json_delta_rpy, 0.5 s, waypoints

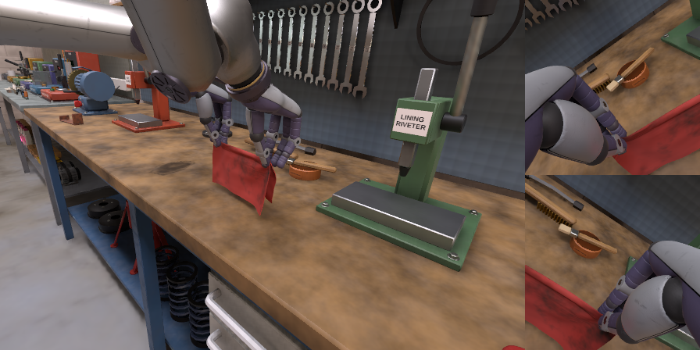R 516 -396 122, 16 0 -99, 83 -55 13, 0, tips 16 44 137, 23 55 138, 5 55 138, -12 53 134. L 610 -265 123, 5 -15 -99, -81 57 -13, 0, tips 17 -45 137, 23 -58 139, 5 -57 138, -12 -53 134. Camera 39 -472 274, 92 17 -36, 20 -98 5

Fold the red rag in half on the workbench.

{"right": {"position": {"x": 2.4, "y": -1.5, "z": 6.0}, "rotation": {"roll": -0.2, "pitch": -0.2, "yaw": 0.0}, "thumb": {"thumb_x": 3.9, "thumb_y": 29.9, "thumb_z": -13.7}, "index": {"index_x": -1.7, "index_y": -18.6, "index_z": -8.0}, "middle": {"middle_x": 0.0, "middle_y": -8.4, "middle_z": -4.3}, "ring": {"ring_x": -0.5, "ring_y": 0.7, "ring_z": 0.0}}, "left": {"position": {"x": 2.4, "y": -1.5, "z": 6.0}, "rotation": {"roll": 0.1, "pitch": 0.0, "yaw": 0.0}, "thumb": {"thumb_x": 3.2, "thumb_y": -31.4, "thumb_z": -14.4}, "index": {"index_x": -2.0, "index_y": 19.8, "index_z": -8.8}, "middle": {"middle_x": 0.0, "middle_y": 9.4, "middle_z": -4.7}, "ring": {"ring_x": -0.5, "ring_y": -0.7, "ring_z": 0.0}}}
